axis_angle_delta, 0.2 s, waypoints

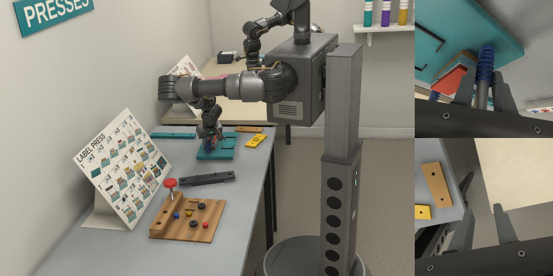R 461 -420 992, 0 0 -100, 27 -96 0, 29. L 490 53 861, 38 -32 -87, 65 76 1, 24. Base. Camera -508 1626 1759, 48 -76 -43, -86 -49 -9

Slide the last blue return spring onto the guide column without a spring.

right position: 0.0 0.0 0.0
left position: 0.0 0.0 -0.4; gripper: 0.0
base: 0.0 0.0 0.0
